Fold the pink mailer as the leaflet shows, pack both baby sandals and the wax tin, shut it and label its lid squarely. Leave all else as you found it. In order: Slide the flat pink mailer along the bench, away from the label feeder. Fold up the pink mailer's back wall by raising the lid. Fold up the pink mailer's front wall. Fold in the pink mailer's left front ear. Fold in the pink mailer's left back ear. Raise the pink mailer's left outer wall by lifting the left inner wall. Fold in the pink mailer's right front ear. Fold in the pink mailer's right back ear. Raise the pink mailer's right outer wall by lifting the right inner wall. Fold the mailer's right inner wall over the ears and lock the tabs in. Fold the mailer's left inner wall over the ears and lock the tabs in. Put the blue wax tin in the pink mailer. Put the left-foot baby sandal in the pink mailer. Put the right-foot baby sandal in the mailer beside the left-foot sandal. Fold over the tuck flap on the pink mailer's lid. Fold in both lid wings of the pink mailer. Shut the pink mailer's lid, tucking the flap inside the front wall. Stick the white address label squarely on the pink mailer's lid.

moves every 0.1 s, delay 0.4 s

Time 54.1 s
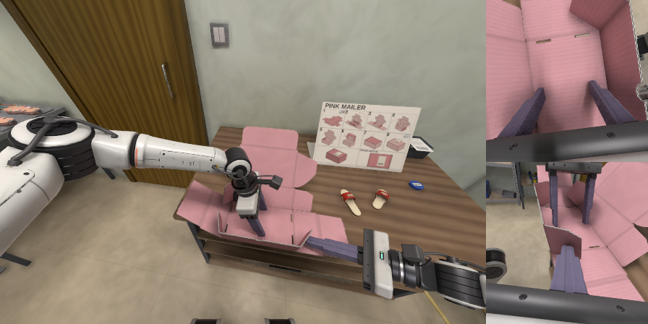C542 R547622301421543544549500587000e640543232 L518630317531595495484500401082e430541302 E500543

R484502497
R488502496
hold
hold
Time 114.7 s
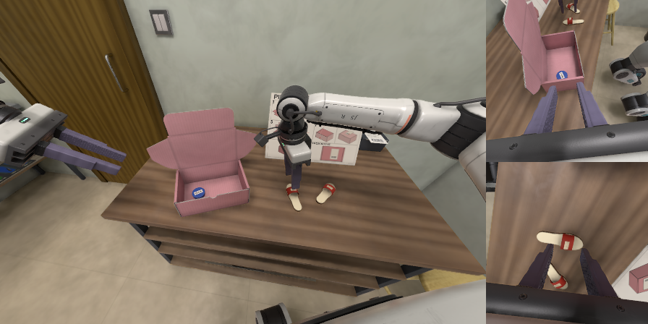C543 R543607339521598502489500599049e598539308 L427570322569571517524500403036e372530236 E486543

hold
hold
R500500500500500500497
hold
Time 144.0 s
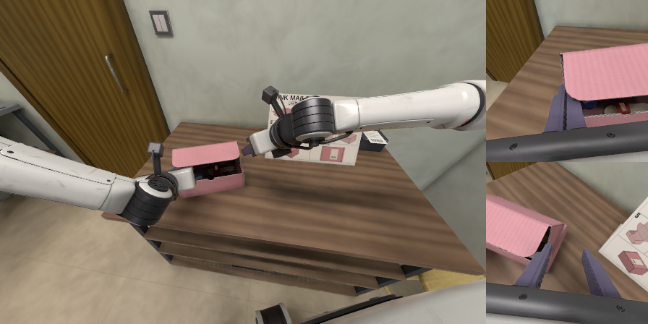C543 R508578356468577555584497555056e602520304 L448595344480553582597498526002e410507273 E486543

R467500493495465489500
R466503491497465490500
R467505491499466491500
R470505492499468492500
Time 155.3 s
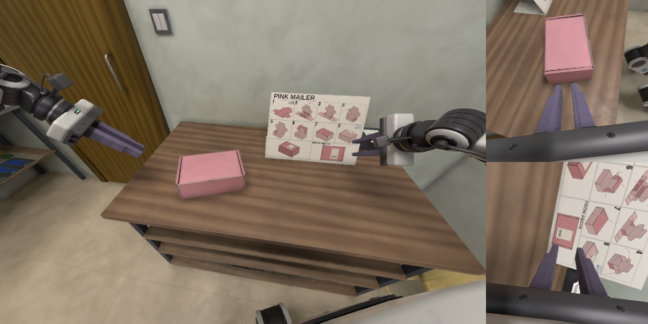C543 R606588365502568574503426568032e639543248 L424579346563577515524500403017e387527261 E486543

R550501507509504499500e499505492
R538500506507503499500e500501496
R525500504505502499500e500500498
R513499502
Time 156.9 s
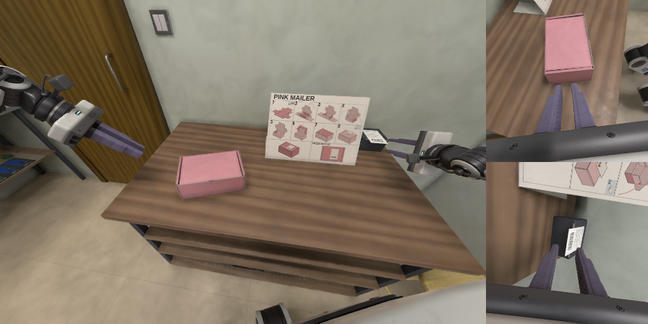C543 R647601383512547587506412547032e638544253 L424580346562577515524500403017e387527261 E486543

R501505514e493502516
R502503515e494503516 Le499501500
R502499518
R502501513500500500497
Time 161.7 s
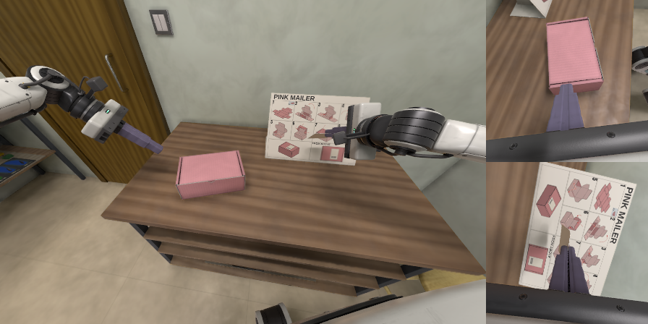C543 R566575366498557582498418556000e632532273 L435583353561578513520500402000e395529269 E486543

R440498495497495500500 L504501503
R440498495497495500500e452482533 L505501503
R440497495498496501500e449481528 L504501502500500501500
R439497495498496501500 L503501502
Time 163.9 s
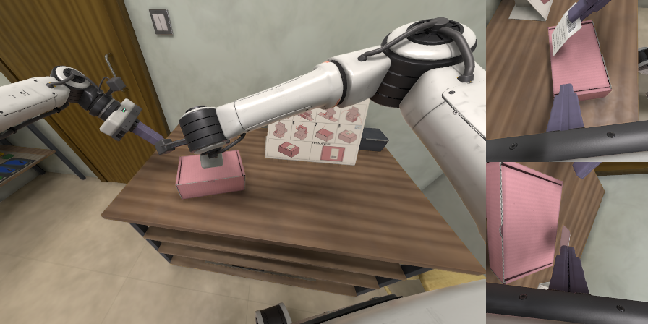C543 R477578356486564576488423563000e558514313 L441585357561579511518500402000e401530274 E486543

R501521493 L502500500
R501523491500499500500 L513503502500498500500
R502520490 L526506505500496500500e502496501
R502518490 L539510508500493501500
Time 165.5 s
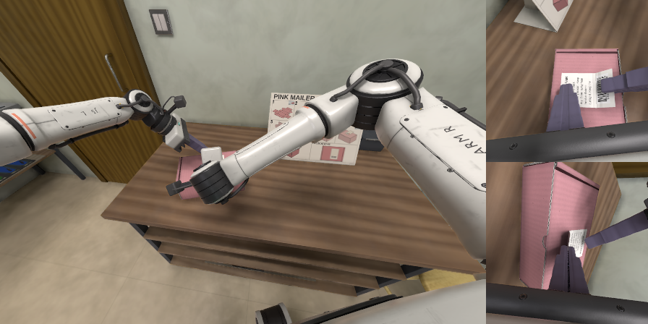C543 R478598347485564575488423563000e554525316 L473599363557579522536500407000e409532279 E486543

hold
R500500500499500500510
R500499500
R500498501
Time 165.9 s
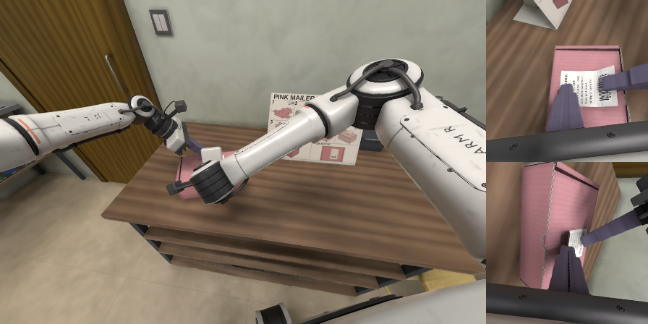C543 R478598348485564575488423563000e554525316 L473600364558579522536500407000e409533279 E486543

hold
R500498499
R502495493
R505491487
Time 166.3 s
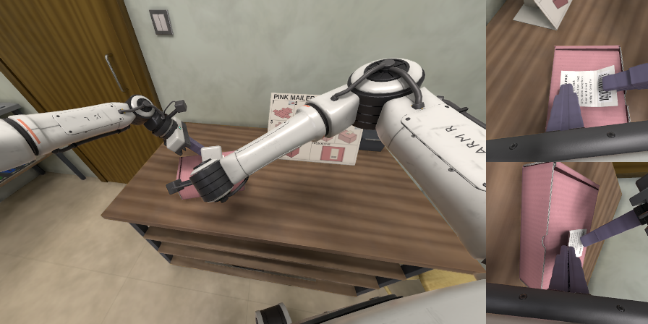C543 R478598348486565575488424563000e555525316 L473600364558579522536500407000e409533279 E486543

R515486490
R526482496e526483497
R539479503e541480494
R547477510 L500503499
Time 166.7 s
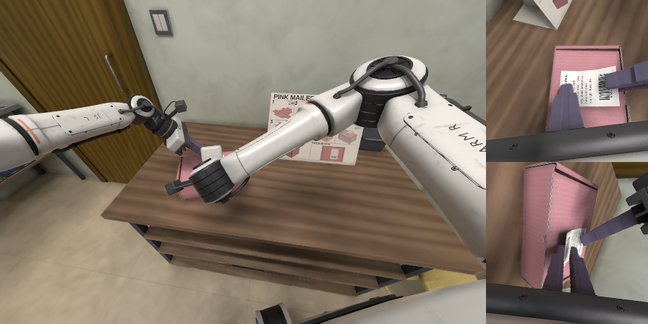C543 R479595345485565575488424563010e555523316 L473600364558579522536500407000e409533279 E486543

R550478517 L500496496e498492498
R550480522 L501489492
R547483524 L503488485
R541487524 L504495478
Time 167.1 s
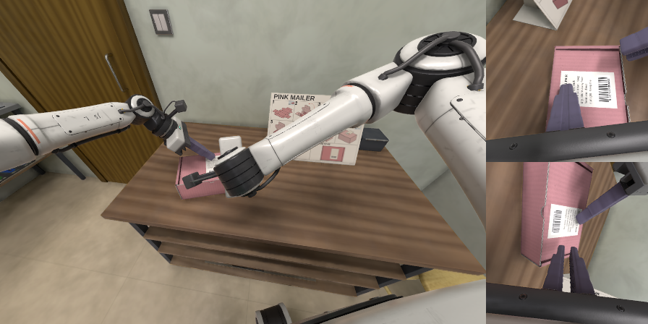C543 R495586346485564575488423563010e573516313 L473600364558579522536500407000e409533279 E486543

R531491520e533500482 L503503482
R521493514 L502508489
R511497507 L501511495
L500512498
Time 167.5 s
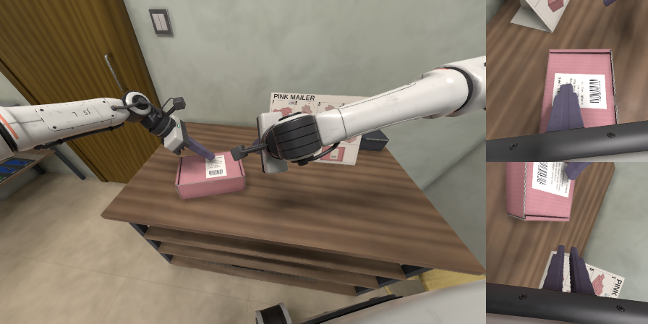C543 R516578356485565575488424563010e599515304 L474596357557579522536500407000e404528276 E486543

L499508500
R500500500 L500503499
L500496494
L502489488
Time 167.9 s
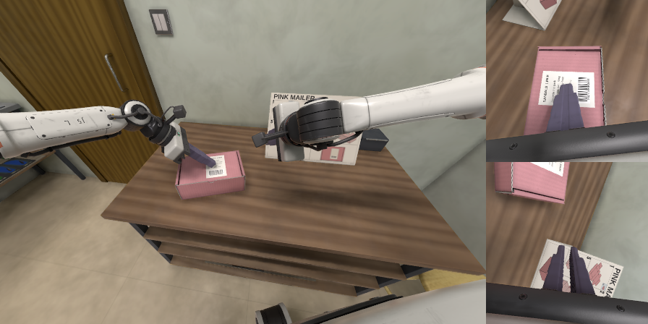C543 R522577360485565575488424563010e604515300 L475600354557579522536500407000e402529275 E486543

L503490484
L503500482
L502510488
L501514496
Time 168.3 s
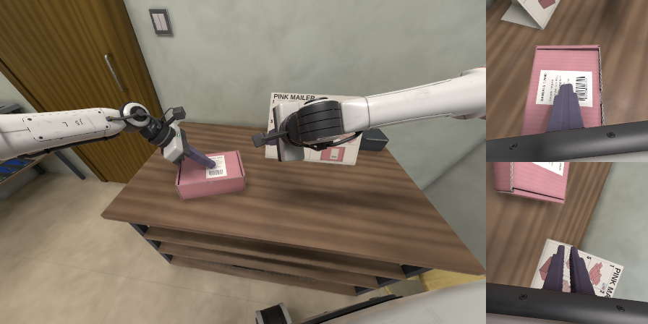C543 R522577360486565575488424563010e604515300 L475598351557579522536500407000e401527273 E486543

L501509499
L500504499
hold
hold
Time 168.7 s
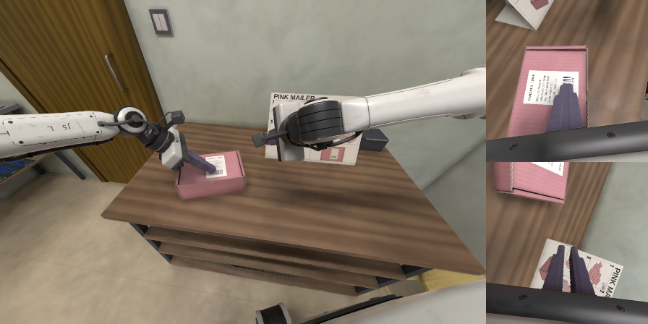C543 R522577360486565575488424563010e604515301 L476601346557579522536500407000e398526271 E486543

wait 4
R499501500500500500540 L500493499
R500501500500500500540 L498481499499500500540e499487496
R500500500500500500540 L489472500500500500540
R500499500500500500540 L478472501500500500540
R500500500500500500540 L464475502500500500540
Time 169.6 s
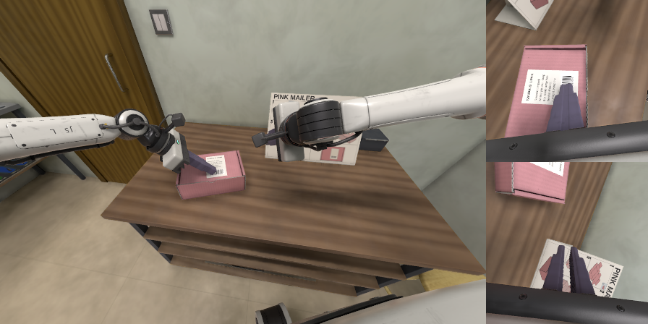C543 R522577360486565575488424563010e604515301 L476600346557579522536500407000e398526271 E486543

R500500500500500500535 L452478502500500500540
L448479502500500500540
L448480502500500500520
L451481502e491497490
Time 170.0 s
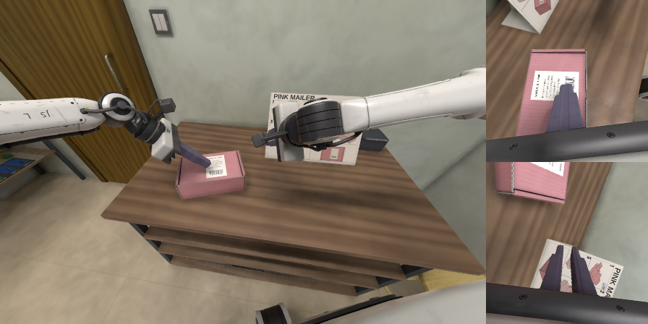C543 R522577359486565575488424563036e604515301 L469589346557579522536500407008e393521266 E486543

L456483501e494497493
L467487501e497498497
L478491501
L489496501
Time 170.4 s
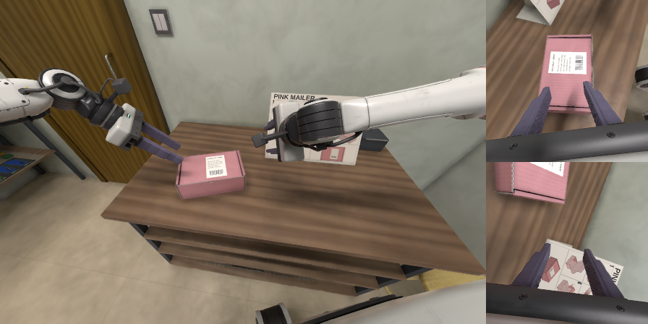C543 R522577359485565575488424563060e604515301 L446580347558579523536500407060e387521259 E486543

hold
L500501500
hold
hold
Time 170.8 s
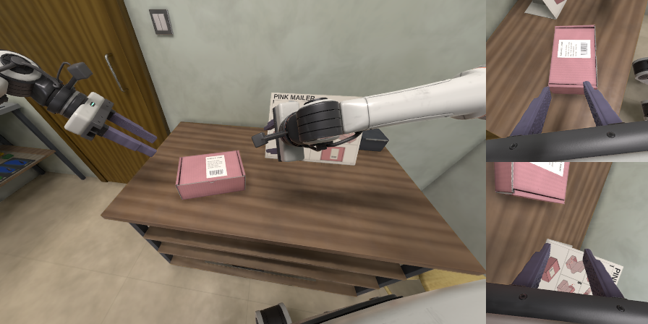C543 R522577359485565575488424563060e604515301 L433574347558579522536500407060e386520257 E486543

L500500500
hold
hold
hold
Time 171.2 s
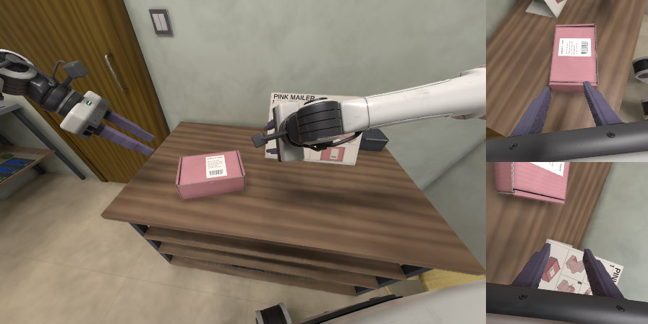C543 R522577359486565575488424563060e604515301 L433574347557579522536500407060e386520257 E486543

hold
hold
hold
hold
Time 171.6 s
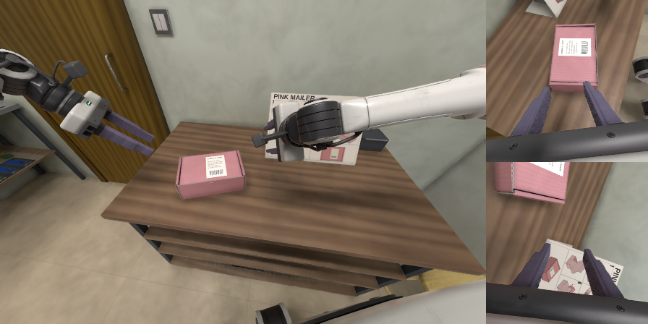C543 R522577359486565575488424563060e604515301 L433574347557579522536500407060e386520257 E486543

done
